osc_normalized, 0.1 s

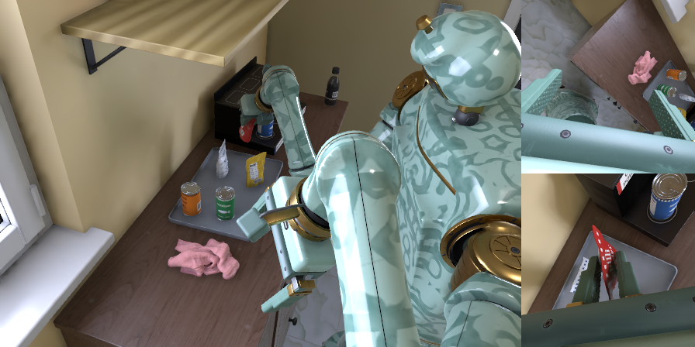R 474 -372 976, 37 -49 -79, -88 -45 -13, 20. L 403 258 1159, 40 -18 -90, 29 -91 30, 110. Base. Camera 403 632 1609, 2 -78 -63, -100 -7 5

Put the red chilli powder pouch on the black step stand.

[0.066, -0.074, 0.065, 0.016, -0.021, -0.116, 0.69, 0.000, 0.000, 0.000, 0.000, 0.000, 0.000, -1.00, 0.000, 0.000, 0.000]
